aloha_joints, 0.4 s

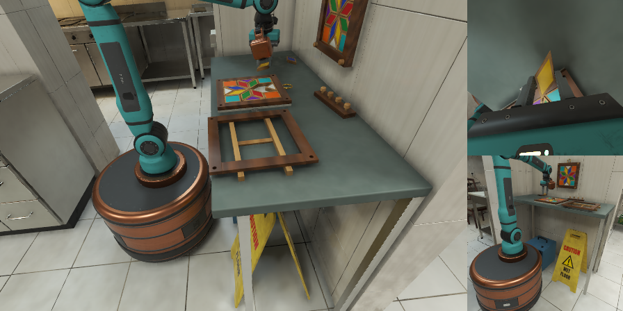R joints -2 -6 110 6 73 115, 602 43 927, 5 10 -99, 91 -42 0, 39. Camera 396 -921 1232, 4 78 -63, 99 -10 -6
[-0.038, -0.102, 1.911, 0.107, 1.278, 2.011, 0.36]

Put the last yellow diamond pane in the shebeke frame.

[0.162, -0.149, 1.959, 0.091, 1.271, 2.129, 0.27]
